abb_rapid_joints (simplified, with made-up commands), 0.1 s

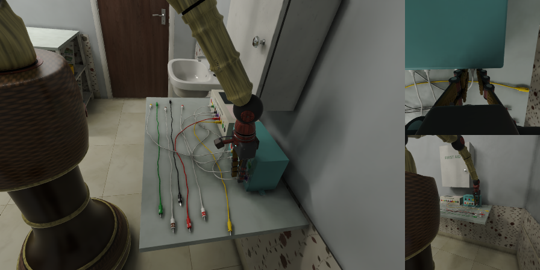R joints 37 57 29 58 5 29 -23, 628 -433 64, 13 -5 -99, -31 -95 1, 19. Torso joints 381. Base. Camera 207 -769 604, 46 66 -60, 86 -50 11
MoveAbsJ [36.9,56.9,28.7,57.6,4.9,28.9,-23.1], v10, fine, tool0;
g_MoveTo 18.7;
Set_torso [380.6];
Set_base [0.0,0.0,0.0];

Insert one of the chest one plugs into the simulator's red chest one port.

MoveAbsJ [37.7,51.7,30.3,62.3,2.7,27.6,-13.2], v300, fine, tool0;
g_MoveTo 33.7;
